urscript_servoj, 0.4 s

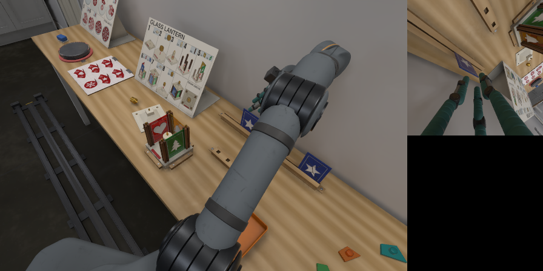R joints 51 -28 55 50 10 82 -108, 707 -191 963, 33 42 -85, -78 63 1, 30. Torso joints 730. Base. Camera 81 -139 1490, 64 14 -76, 24 -97 2
servoj([0.8921, -0.4912, 0.9678, 0.8677, 0.1669, 1.4302, -1.8809])
rq_move(195)
set_torso([0.730])
set_base([0.000, 0.000, 0.0000])

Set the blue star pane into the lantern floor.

servoj([0.8192, -0.3690, 1.0699, 0.6990, 0.1121, 1.5703, -2.0034])
